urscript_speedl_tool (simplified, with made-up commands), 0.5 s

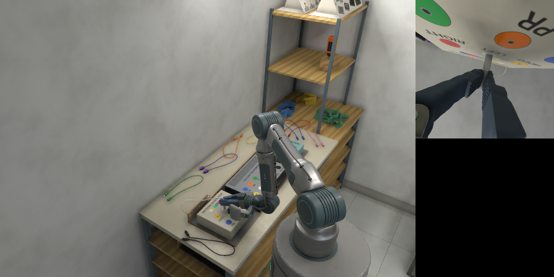R 55 1210 1268, -84 35 42, -46 -5 -88, 4. Base. Camera 1325, -1 55 83, 100 2 0

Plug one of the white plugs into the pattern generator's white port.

speedl(in_tool([-0.012, 0.002, -0.019, 0.00, -0.01, 0.01]), a=5)
rq_move(210)
set_base([0.000, 0.000, 0.000])
